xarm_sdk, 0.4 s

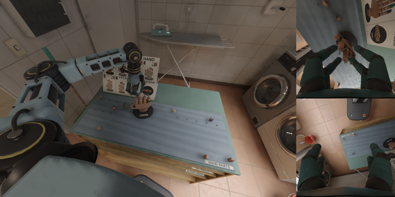R 334 -240 456, 0 0 -100, 0 100 0, 112, tips 19 -66 131, 19 66 131, -19 66 131, -19 -66 131. L 471 301 198, 1 0 -100, 100 -6 1, 38, tips 19 27 131, 19 -27 131, -19 -18 133, -19 17 133. Base. Head 29 49. Camera 122 38 632, 58 31 -75, 48 -88 0
right.set_servo_cartesian([333.8, -240.5, 455.8, 180.0, -0.1, 180.0])
right.set_gripper_position(850)
right.move_thumb(18.6, -65.9, 131.1)
right.move_index(18.6, 65.7, 131.2)
right.move_middle(-18.6, 65.7, 131.2)
right.move_ring(-18.6, -65.7, 131.2)
left.set_servo_cartesian([471.4, 300.8, 197.7, 179.7, 0.1, 86.5])
left.set_gripper_position(286)
left.move_thumb(18.6, 27.2, 131.3)
left.move_index(18.6, -26.6, 131.3)
left.move_middle(-18.6, -17.9, 133.3)
left.move_ring(-18.6, 17.3, 133.3)
base.move(0.0, 0.0, 0.0)
head.move(28.6, 48.8)

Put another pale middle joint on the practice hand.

right.set_servo_cartesian([333.5, -240.9, 455.9, 179.9, -0.1, 180.0])
left.set_servo_cartesian([469.0, 329.6, 233.1, 179.9, -0.7, 84.1])
left.set_gripper_position(245)
left.move_thumb(18.6, 24.1, 131.3)
left.move_index(18.6, -24.4, 131.3)
left.move_middle(-18.6, -25.5, 131.8)
left.move_ring(-18.6, 26.1, 132.0)
base.move(-0.1, 0.0, 0.0)
